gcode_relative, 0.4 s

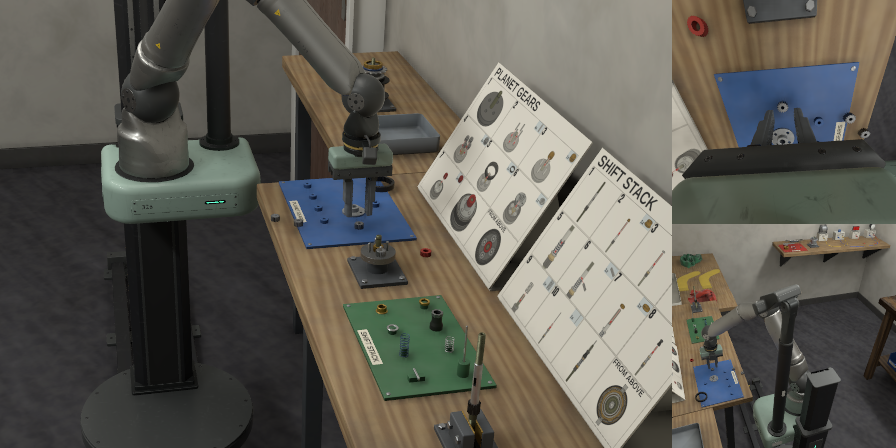R 386 358 38, 0 0 -100, 1 -100 0, 28. Base. Camera 2030 -78 865, -87 21 -45, 22 98 3

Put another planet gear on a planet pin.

G91 G1 X0.4 Y1.9 Z-18.2
